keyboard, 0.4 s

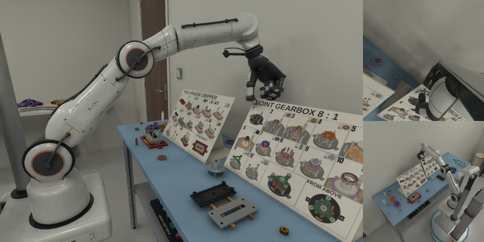R 307 148 753, -12 95 -29, 88 23 42, 15, tips 24 41 155, 24 93 156, 9 61 105, -14 57 94, -30 55 85. Base. Camera 387, 0 26 96, 100 1 0

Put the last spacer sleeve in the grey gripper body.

> x10 thumb 0 7 0 index 1 -5 0
